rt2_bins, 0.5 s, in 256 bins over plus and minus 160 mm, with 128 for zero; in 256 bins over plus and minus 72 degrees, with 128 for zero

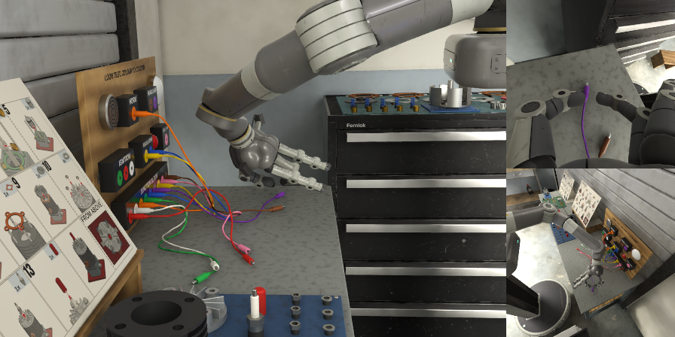R 522 -177 38, -33 -59 -74, -94 29 19, 16, tips 0 -21 158, 30 122 159, 0 19 160, -30 125 157. Base. Camera 275 1131 411, 22 -94 -24, -97 -22 -3

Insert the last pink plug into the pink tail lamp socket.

0 121 165 144 132 140 190 227 128 128 128 128 128 128 128 128 128 128 128 128 128 128 128
